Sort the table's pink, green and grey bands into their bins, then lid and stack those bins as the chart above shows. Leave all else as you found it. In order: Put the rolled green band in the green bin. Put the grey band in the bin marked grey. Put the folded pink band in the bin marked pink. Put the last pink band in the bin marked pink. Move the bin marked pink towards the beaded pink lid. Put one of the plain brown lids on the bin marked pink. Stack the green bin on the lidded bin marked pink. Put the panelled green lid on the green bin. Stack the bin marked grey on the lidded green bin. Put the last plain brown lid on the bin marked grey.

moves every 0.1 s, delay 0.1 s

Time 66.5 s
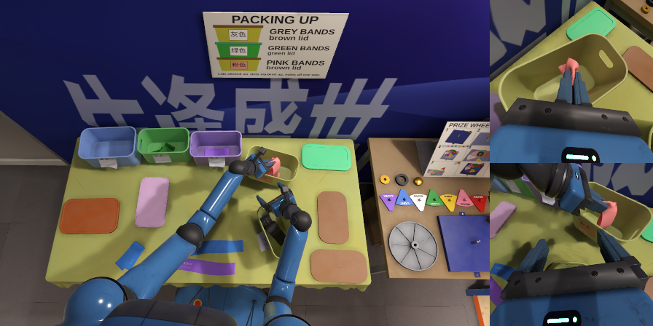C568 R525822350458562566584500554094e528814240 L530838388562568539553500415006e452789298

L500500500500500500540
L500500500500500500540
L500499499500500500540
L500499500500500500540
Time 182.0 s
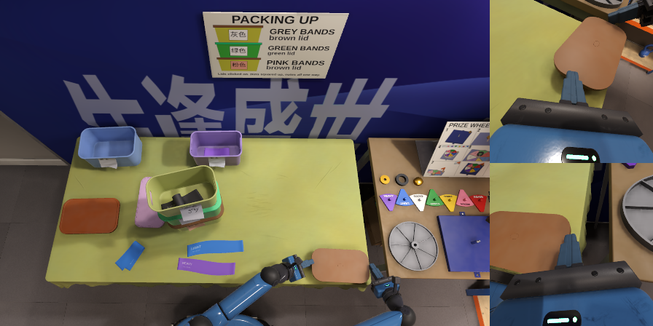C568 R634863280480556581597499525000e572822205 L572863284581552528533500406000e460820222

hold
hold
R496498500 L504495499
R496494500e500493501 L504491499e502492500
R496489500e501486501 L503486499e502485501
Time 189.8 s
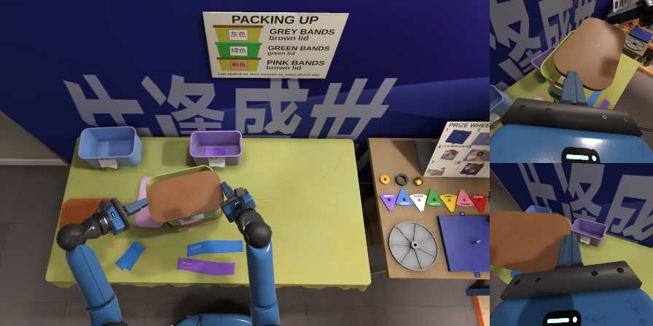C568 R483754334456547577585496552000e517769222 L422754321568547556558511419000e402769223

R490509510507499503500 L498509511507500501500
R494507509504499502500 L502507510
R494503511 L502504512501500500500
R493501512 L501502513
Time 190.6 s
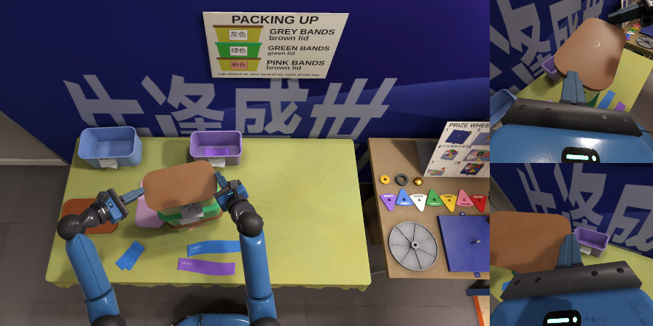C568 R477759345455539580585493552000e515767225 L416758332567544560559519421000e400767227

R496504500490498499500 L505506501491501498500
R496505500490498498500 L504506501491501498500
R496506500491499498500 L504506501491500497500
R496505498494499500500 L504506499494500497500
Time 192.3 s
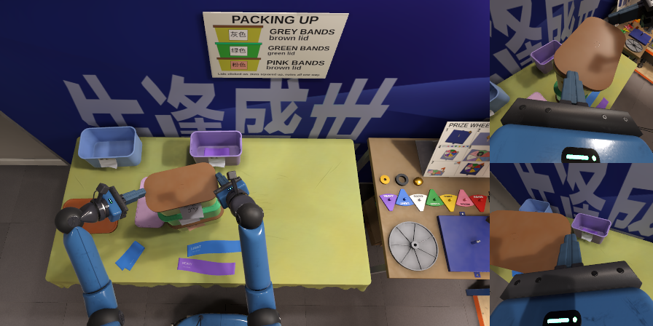C568 R479758343457556571585499552000e514764232 L418758330569552551559500419000e399765231

R529492465 L538492465
R530493465 L538493465
R527494468 L535495468
R521496474 L529497474
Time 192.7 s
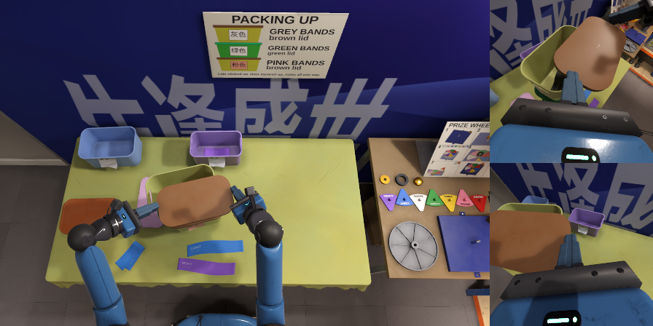C568 R493755329457555571585499552000e520769223 L432755316569552551559501420000e405770222

R514498481 L522497481
R505499490 L513498490
hold
R496499499 L504500499
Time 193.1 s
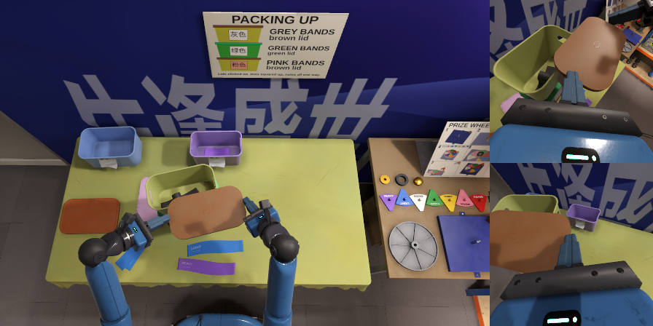C568 R501754321457555571585499552000e522771217 L440754307569552551559501420000e409773215

hold
R494499500 L502500501
R485499508 L492500509501501499500
R473499517502499502500 L480499518502501500500
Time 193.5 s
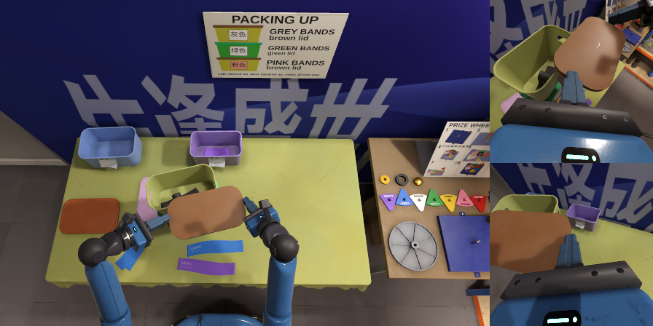C568 R501754322457556571585499552000e522771217 L439754308569552551559500419000e409773215

R461499526503499502500 L469499527503500500500
R455499531504499502500 L463500532504500500500
R457501529506499502500 L464502531507500501500
R464503524509498503500 L471504526509500502500
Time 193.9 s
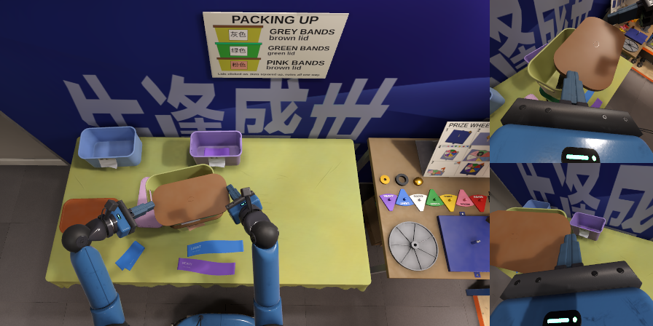C568 R486754334456551574585498552000e518769223 L424754320569550553559506419000e403769223

R477506516509498504500 L485507517509500501500
R489508510507499503500 L497508511508500501500
R494507509505499502500 L502507510
R494504510 L502505511
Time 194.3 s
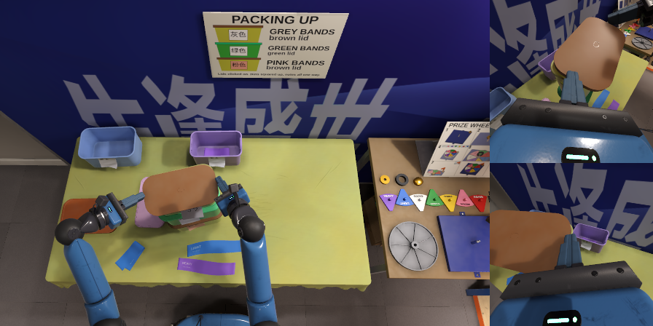C568 R478757341455542579585494552000e515768224 L417757327567545558558516420000e400768226

R493502511500499501500 L501503512
R493502510498499501500 L501502511498500499500
R494503506495499500500 L502503508495500498500
R495504502492499499500 L503505503492501498500
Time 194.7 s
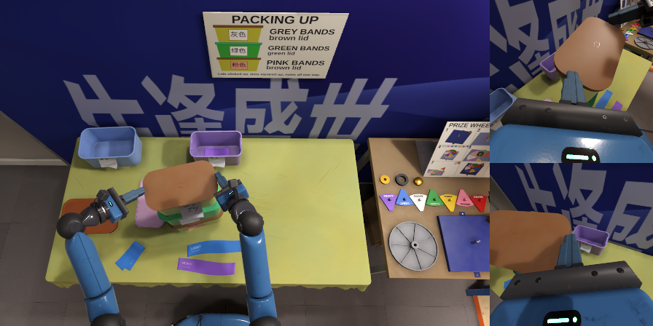C568 R478759345455541579585494552000e515767226 L416758332567545559559516421000e399766229

R495504500490499498500 L504506501491501497500
R496505500490498498500 L504506501491500497500
R496506501490498499500 L504506501491500497500
R495505501491499499500 L504506501492500498500
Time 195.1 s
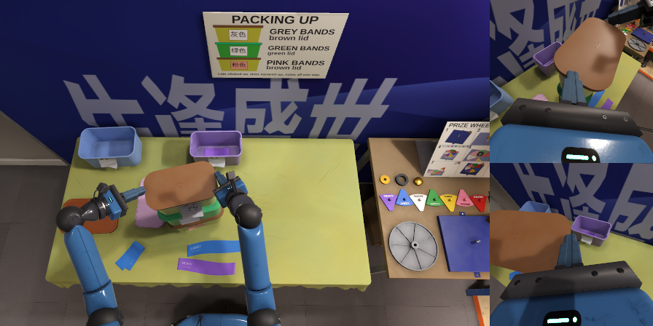C568 R477761346456554572585499552000e514764232 L416761333569551552559502419000e398764232

R495504500 L504505501495500498500
L504503500498501499500
R496501497 L504502498
R496502497 L504502498
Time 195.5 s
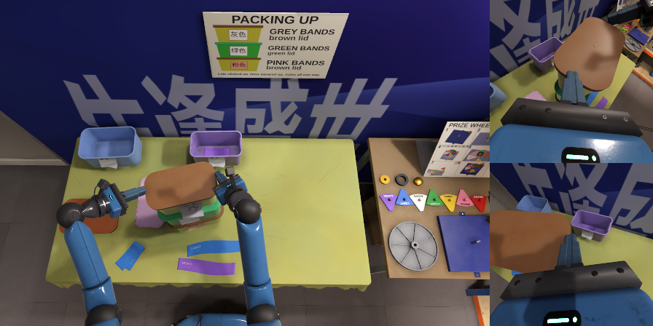C568 R477762347458559569585500552000e513762235 L416762333570553548559497419000e398763235

R496501498
hold
hold
R495506500 L504506500
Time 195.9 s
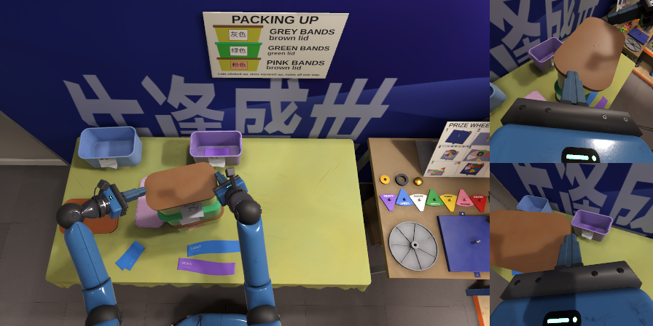C568 R477763346457559569585501552000e513762234 L416762333570553548559497419000e398763234

R495510500 L505510500
R495513500 L505513500
R494516501 L505515501
R494517502 L505517502
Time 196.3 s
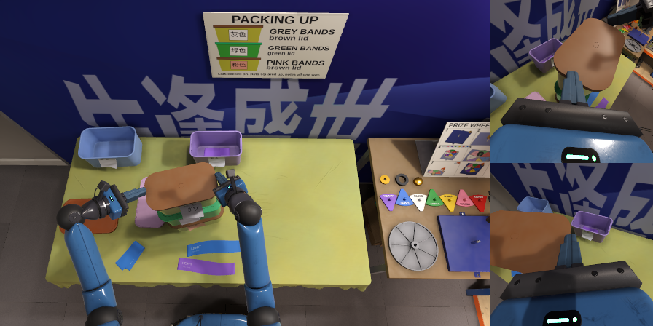C568 R477763346457557570585500552000e513762234 L416763333570551549559497419000e398763234

R493519503 L505518503
R493518503
hold
hold
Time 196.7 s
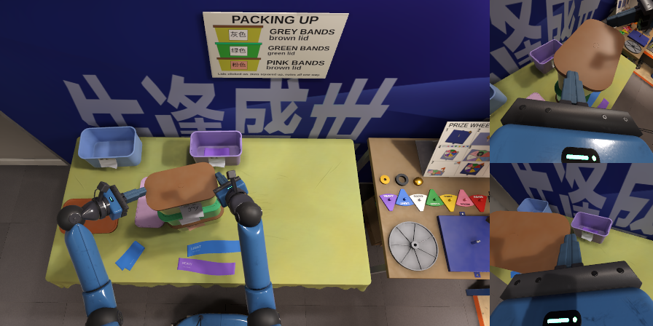C568 R478763346457556571586500552000e513763233 L416763333570550550559498419000e398763234

hold
hold
R494509500 L505511501
R495503500 L503506500
R499499501 L499503500
